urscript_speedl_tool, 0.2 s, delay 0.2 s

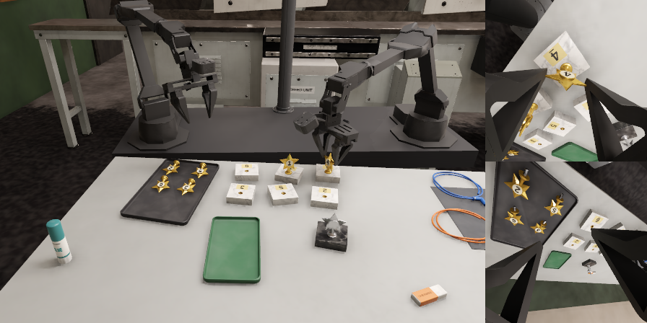R -120 361 901, 22 93 -30, 79 1 61, 64. L 233 460 842, 1 100 0, 44 0 -90, 50. Camera 526, 0 49 87, 100 0 0

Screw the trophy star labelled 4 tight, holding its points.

speedl(in_tool([0.000, 0.000, 0.000, 0.00, 0.00, 0.00]), a=5) # right
rq_move(6) # right
speedl(in_tool([0.000, -0.003, 0.001, 0.00, 0.01, 1.80]), a=5) # left
rq_move(101) # left
